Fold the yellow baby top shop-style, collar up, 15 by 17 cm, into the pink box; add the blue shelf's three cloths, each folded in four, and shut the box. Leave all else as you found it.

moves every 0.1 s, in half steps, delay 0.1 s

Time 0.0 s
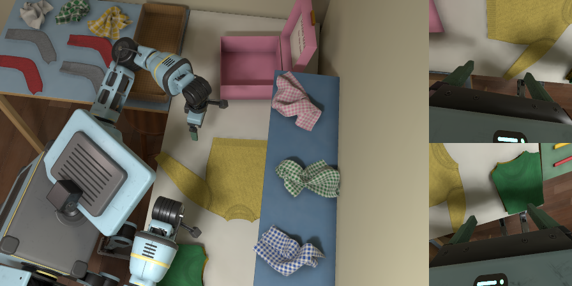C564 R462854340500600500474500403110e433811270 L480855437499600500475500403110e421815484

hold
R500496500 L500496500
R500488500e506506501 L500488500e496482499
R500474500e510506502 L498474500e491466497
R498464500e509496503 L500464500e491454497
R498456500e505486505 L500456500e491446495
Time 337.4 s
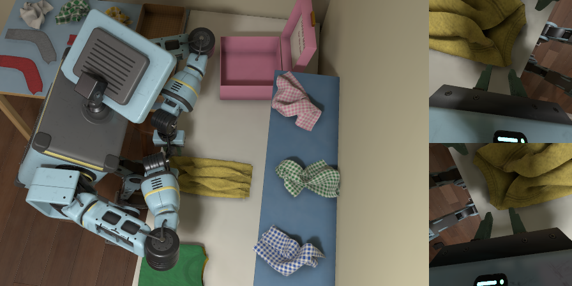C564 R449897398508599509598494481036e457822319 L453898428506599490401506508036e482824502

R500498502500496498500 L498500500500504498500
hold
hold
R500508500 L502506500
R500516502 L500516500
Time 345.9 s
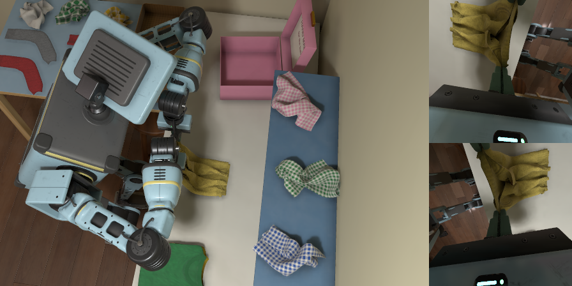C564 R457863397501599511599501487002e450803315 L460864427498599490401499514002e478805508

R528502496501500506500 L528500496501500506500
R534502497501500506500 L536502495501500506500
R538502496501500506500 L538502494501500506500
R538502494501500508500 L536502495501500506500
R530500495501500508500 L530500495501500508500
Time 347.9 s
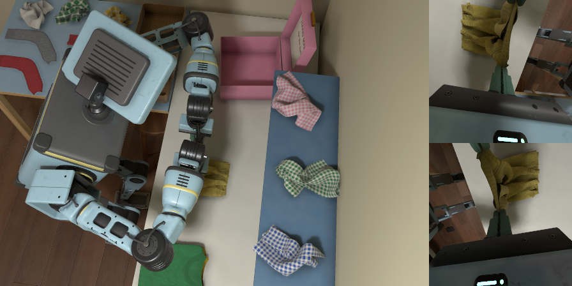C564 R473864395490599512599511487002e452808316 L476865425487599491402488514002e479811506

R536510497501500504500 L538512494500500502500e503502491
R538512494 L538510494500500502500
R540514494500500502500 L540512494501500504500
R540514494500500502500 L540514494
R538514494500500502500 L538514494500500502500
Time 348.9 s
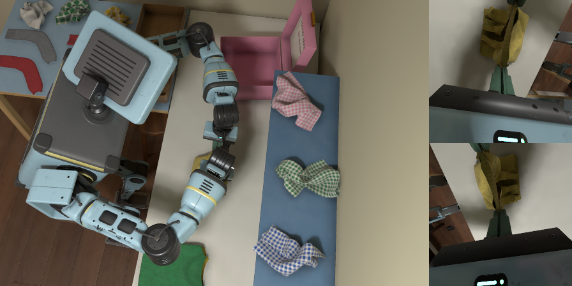C564 R493873392486598513598516487002e457815322 L496874422482598492402484513002e482817499

R528526496 L527526494
R528528496 L526528496
R524530496 L524530496
R520528497 L522528497500500500500
R518530497 L520530497
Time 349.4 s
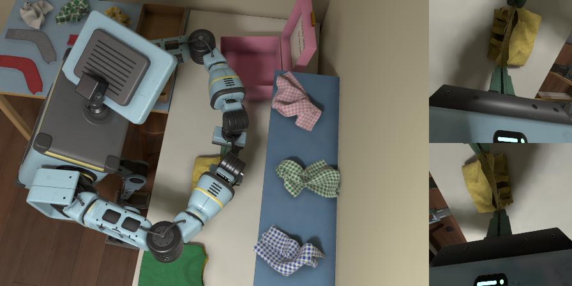C564 R499881391485598513598517487002e459820324 L503882421482598492402483513002e483822496

R518532497 L518532497e502514490
R518534499 L518534497e501510492
R516536500 L516534498500500498500
R512532498500500498500 L512532498
R508532497 L508532499500500498500
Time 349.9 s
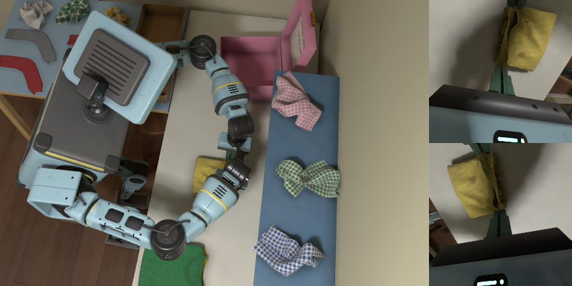C564 R503890390485598513598516487002e461826327 L507891420483598492402484513002e483826493

R506528499500500498500e503506506 L506526499
R506526499 L504526499
R504522499500500498500 L504524499500500498500
R502522500 L504522499
R500522500 L502520500
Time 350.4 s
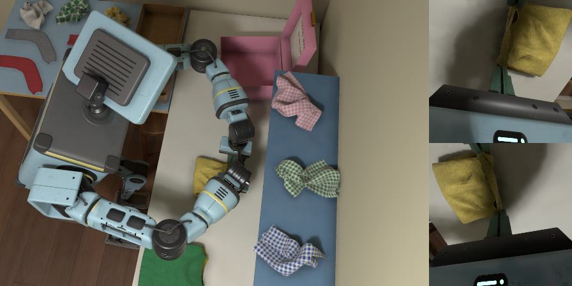C564 R505897390487598512598515487002e461828328 L508897420484598492402485513002e483830493

R502520500 L502518500
R502514502500500498500 L502514500500500498500
R502510500 L502512500
R500506500
hold
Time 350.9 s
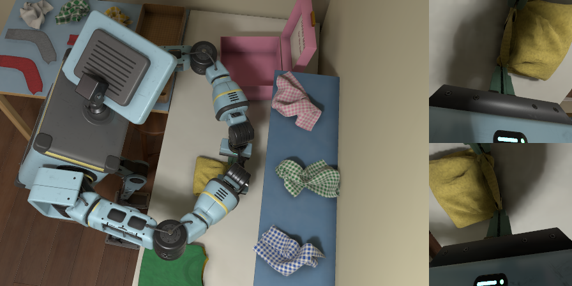C564 R505900390488598512598514487002e461830328 L508901420485599492402486513002e483832492

hold
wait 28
R502502500500500498500 L502502500
R504504499 L506502499500500498500
R506504497500500498500 L508504499
R508504499500500498500 L508504501500500498500
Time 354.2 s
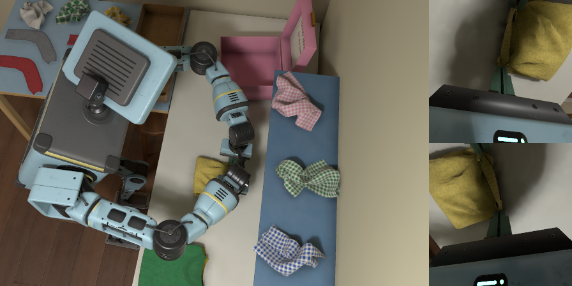C564 R506901390489599512598513487002e461830328 L509901420486599492402487513002e483832492

R508504499500500498500 L508504501499500496500
R508504499499500496500 L508504499
R508504499 L508504499500500498500
R508504497500500498500 L508504499500500498500
R506502499500500498500 L508502499499500496500
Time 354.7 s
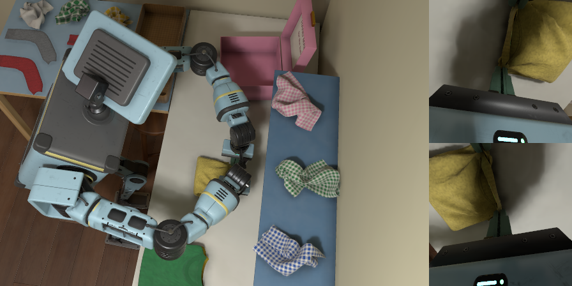C564 R508902389491599512599510487002e461831328 L512903420488599491401489513002e483833492

R504502499499500496500 L506502499
L504500499500500498500
hold
R502500500 L500500500
hold
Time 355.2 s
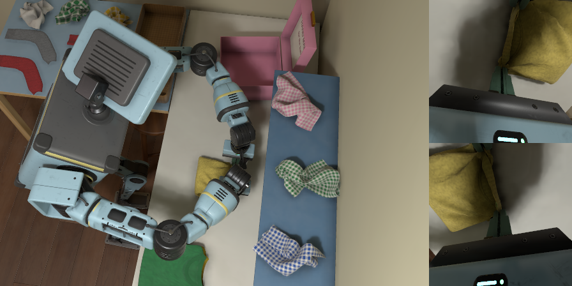C564 R509902389493599511599508487002e461831328 L512903420490599491401491513002e483833492

hold
hold
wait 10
R502500500500500498510 L502502500500500498510
R504500499499500496500 L504502499499500496500
R506502499499500496500 L504502501499500496500
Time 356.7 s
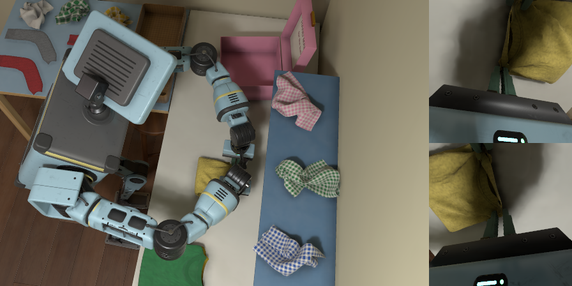C564 R509902389494599511599508487012e461831328 L513903420491599491401492513012e483833492

R508502499499500496507 L506500499499500496507
R508502499499500496500 L508502499499500494500e502492498
R508502499499500496507 L508502499499500494507
R508502499499500494500 L506502499499500496500
R510502498499500494500 L508502499499500496500
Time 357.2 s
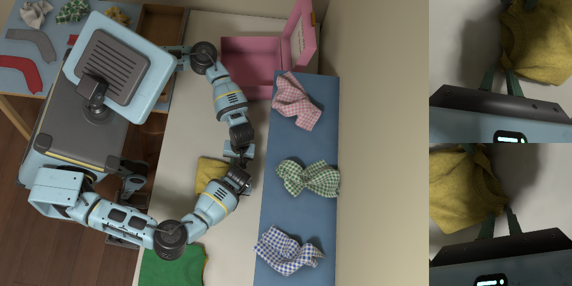C564 R511903389498599511599503487026e461831328 L515903420496599490401497513026e483831492

R510502498499500496500 L510502498499500494500
R512504498501500494500 L510502498499500494500
R512504500501500494500 L512504498499500494500
R512504498499500494500 L514504498499500494500
R514504498499500494500 L514504498499500494500
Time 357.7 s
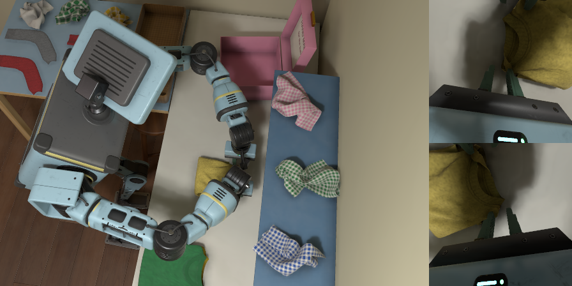C564 R514904389504599510599498487026e461831328 L518904419501599490401502513026e484832492

R514504498499500494500e500494502 L514504498499500494500
R512504498499500494500 L512504498499500494500
R510500498499500494500 L510502498499500494500
R508498499499500494500 L508498499
R508494499 L508494499499500496500
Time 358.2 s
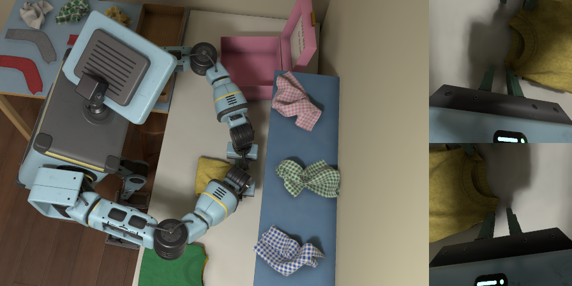C564 R517904388509599510599492487026e461830329 L521905419506599489401507513026e484832491

R506490499499500496500 L506488499499500494500
R504486497499500496500 L504486501499500494500
R501480496499500496500 L501480504
R499474496 L499476504
R495470497 L497474505
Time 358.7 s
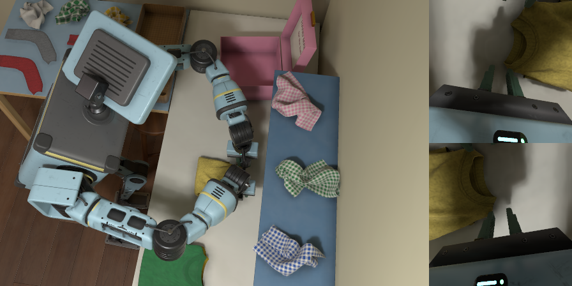C564 R518899387512599509599489487026e461828327 L521900419509599489401511513026e483829493

R491468495 L493472507
R491470493 L494468511
R491470493500500500503 L494466513e498476514
R487476492498500502500 L493468517500490502500e498474514
R482480487497500505507e494482489 L493466523502480502500
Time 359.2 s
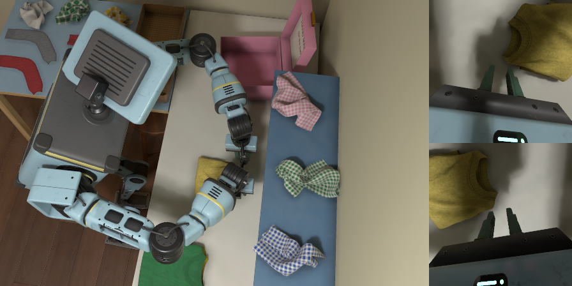C564 R516892386512599509599489487029e460825324 L520893422509599489401510512026e483826496

R477482483497500505500e492480485 L495466533503478504500
R473480480497500505503 L496462541503478504500
R466484477497500505500 L496462551503476504500
R464482475497500505503 L496458555503476504503
R462484476497500507500 L497460559503476504500
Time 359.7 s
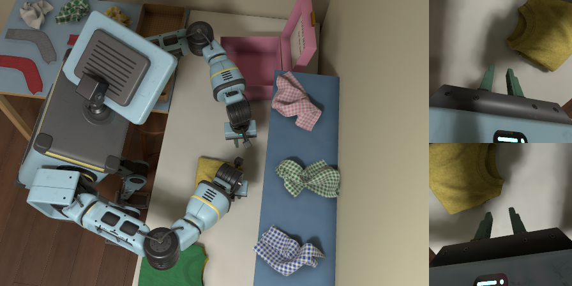C564 R507887380508600506599493487039e456820318 L518882434508599493401507489029e480818506

R462484474497500507504 L497460559502476502500
R464488473497500505500 L497464559502476502500
R464488475495500505503e489496483 L497466557503478504500e482478539
R466490479495500505500e485482482 L498470553503478504500e483480533
R471490480497500505504e485482482 L499472547503476504500e484484529
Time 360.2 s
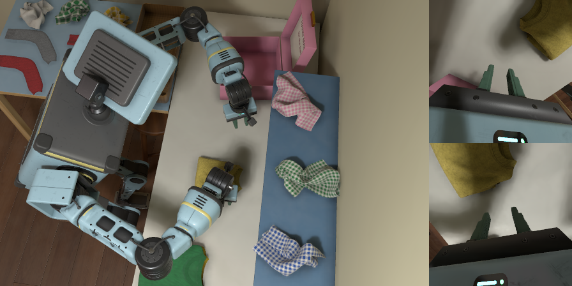C564 R498883374503600502599497487046e451817311 L518872450507600497405505468029e476813518

R475490484497500505500 L498476537503476504500
R482496487497502505500 L498484529503478504500
R491496493 L500492516502486502500
L501498506
L500500500
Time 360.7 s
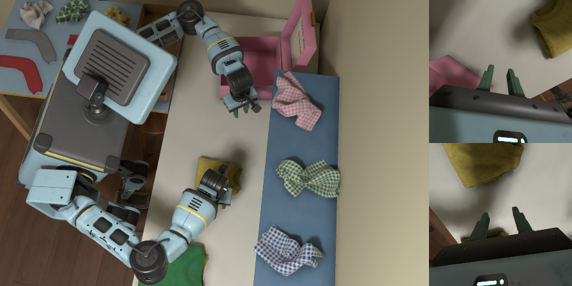C564 R493882371500600500599500486050e449815309 L518868456505600500411504454029e474811521

hold
R500502502 L500500502500498500500
R496506513 L504500512498488500500
R494510527 L508502523498474500500
R492514540 L509502535498468502500
R491518546 L510502541500468502500
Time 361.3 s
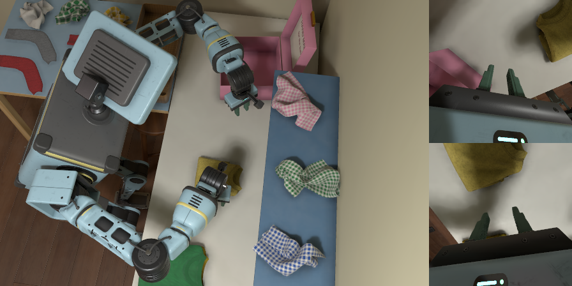C564 R493883375500600500599500486050e451816310 L519868459505600499418504443029e473812523

R489520550 L513502547500468502500
R490520552 L516502550498468500500e486500524
R489520550 L516502554498468500500e484494525
R491522544 L514500554500468502500e484500525
R495524533 L515500556500468502500e484504525
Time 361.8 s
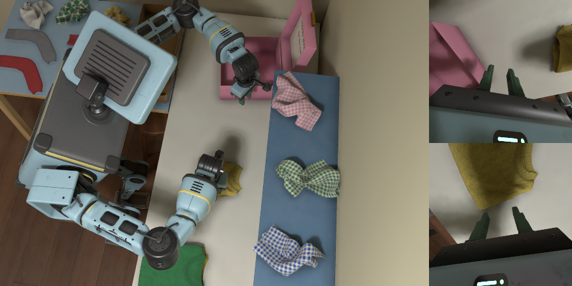C564 R490889388500600500599500486050e457818319 L522869473503600500439502421029e469812529

R497526523 L517502556498468502500
R498526512 L516502554498468500500
R499528506e506508511 L514502550500468500500
R501532504 L513504547500468502500
R503534504 L513504543500468502500
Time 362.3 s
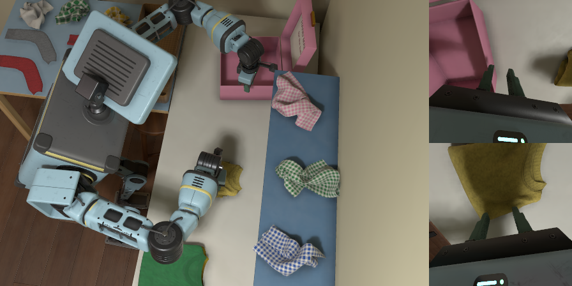C564 R489897393500600500599500486050e460822324 L526869488501600500468501405029e465814535

R500536502 L510504537500468502500
R500532502 L509504529498468500500
R500524502 L507504521498466500500
R500516500 L504506514500470500500
R500508498 L501510506500482500500
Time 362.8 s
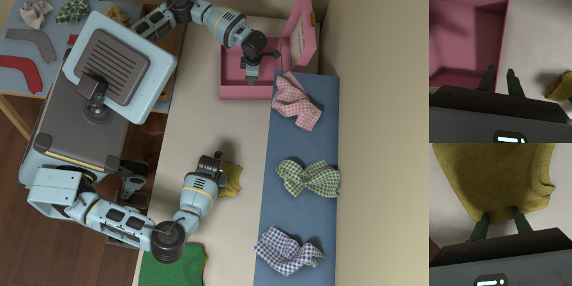C564 R489904393500600500599500486050e460827326 L528871496500600500497500400029e464815537

R499504496 L500516502
R499504494 L500526500e500502500
R498504490 L502534498
R498502484 L502538498
R499502478 L500540500
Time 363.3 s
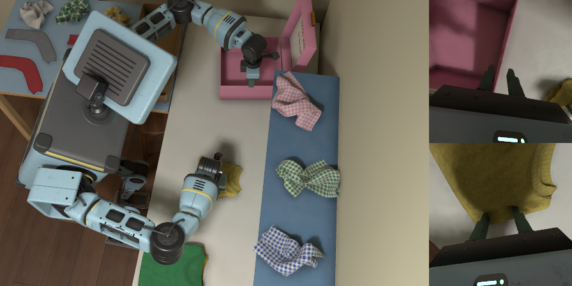C564 R489904391500600500599500486050e460827324 L529878496500600500500500400029e464817537

R498502474 L500538500
R495502470 L500534498
R495502468 L502526498
R497502464e486494476 L500518500500500500495
R495502464e486492478 L500508500
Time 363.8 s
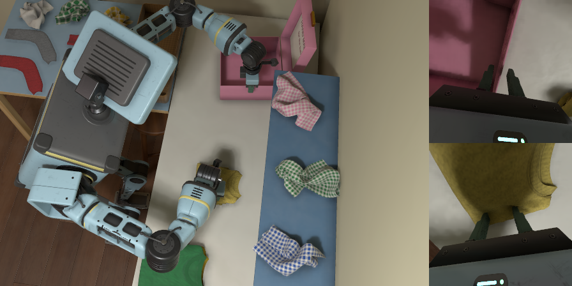C564 R488904385500600501599500486050e457827319 L529886496500600500500500400028e464820537

R495502464 L500502500500500500494
R495504464
R497504466 L500500500500500500495
R495502468
R495502470 L500500500500500500495
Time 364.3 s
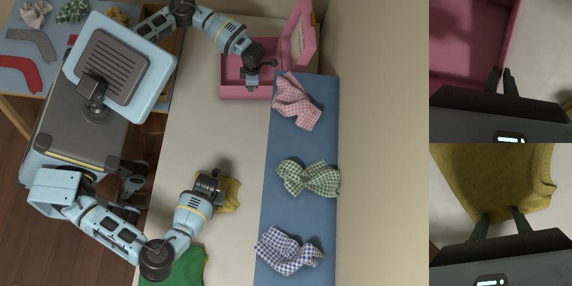C564 R487904376500600501599500486050e452826311 L528886496500600500500500400013e464820537

R496502474
R499502478 L502500500500500500494
R500502484
R498502488
R499496494 L500500500
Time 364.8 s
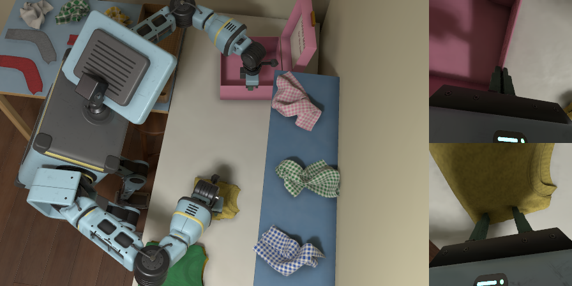C564 R486904371500600501599500486050e449826307 L528886496500600500500500400004e465820537

R499486496498500500496
R500474498500502500500
R500464498500506500497
R499456496500508500500e493474493
R499452496500508500497e493468495
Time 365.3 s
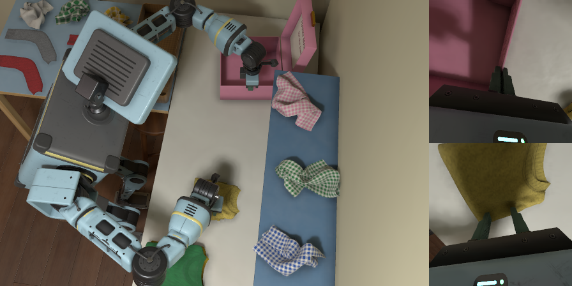C564 R486897370500600500599500483043e448822306 L528886496500600500500500400004e464821537

R499456494500508500500
R499466496500506500500
R500480498500504502500
hold
hold
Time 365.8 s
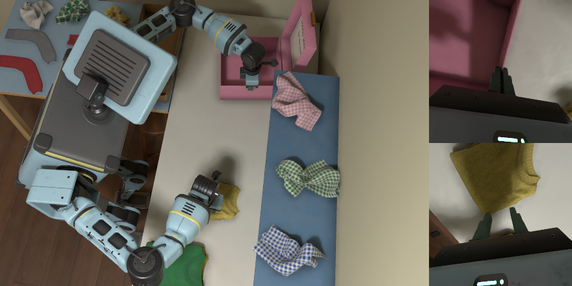C564 R486889369500600500598500478040e447818305 L528886496500600500500500400004e464821537

hold
R500502500500512500500 L492500499
R500502498502524502500 L482500499500502502500
R497500496505528503500 L474500500500502502500
R497500496504528501500 L468500501
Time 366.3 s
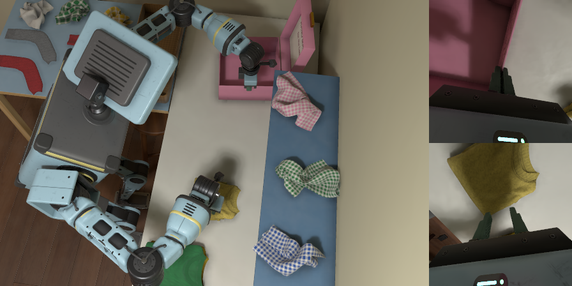C564 R486889369498600502594502465040e446818305 L526886495500600499498499400004e463821539

R497500496504528501500 L464500502500500500500
R497498496505528503500 L464500500500500500500e479492521
R499498496503528504500 L462500500500500500500
R499500496502528502500 L460502500
R497502494504528501500e493498493 L458502500502500500500
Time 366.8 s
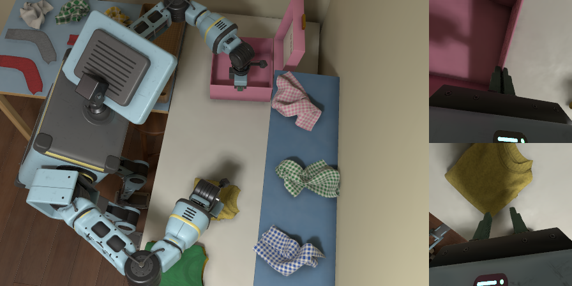C564 R486889368498600506581505442040e445819303 L516886495501600499496499400004e458820545

R497500494504528501500 L455502499
R497498494505528503500 L453502499500500502500
R497498494503528504500 L455502499
R497500496503528504500 L457502496502500502500
R497500496504526501500 L457502495500500502500
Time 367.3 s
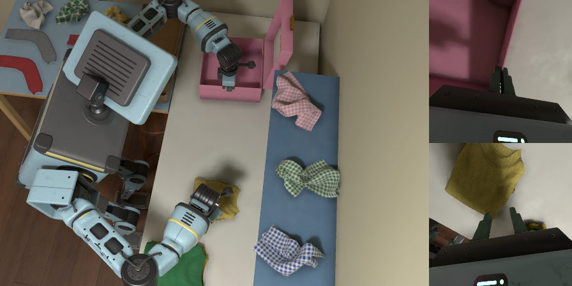C564 R485889367497600509565509424040e443819301 L506886495501600499494499400004e453821549

R497500494504528501500 L459502494
R499500494504528501500 L461502494500502502500e487496510
R499500494505528503500 L462502492
R497500494503528504500 L466502489502500502500
R497500494502528502500 L467502485502502502500
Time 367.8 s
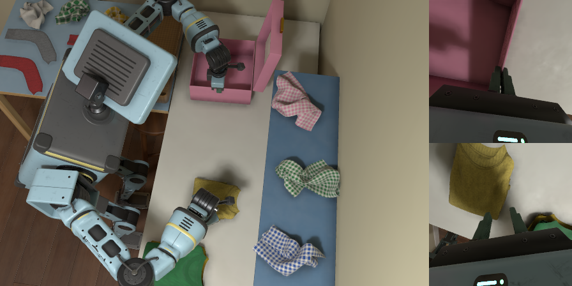C564 R485889365498599514542513410040e440820298 L497886493501600499492500400004e448821552

R499500496504526501500 L466502479
R499500496505528503500e491498491 L467502471500504502500
R499500494505528503497 L468502460500504502500
R499500496502528502500 L469502454500504502500
R499500496502528502500 L472502452500504502500
